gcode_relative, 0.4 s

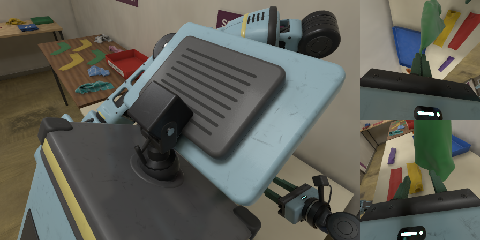R 456 -108 186, 21 91 -37, 97 -23 0, 50. L 533 0 410, 21 27 -94, -97 15 -17, 2. Base. Camera 0 -194 714, 53 58 -62, 75 -66 2

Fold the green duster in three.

T1 G91 G1 X6.3 Y-5.3 Z1.9 A0.4 B0.2 C0.5 S50.2
T2 G91 G1 X8.1 Y0.6 Z0.0 A3.8 B-3.2 C-13.5 S2.9
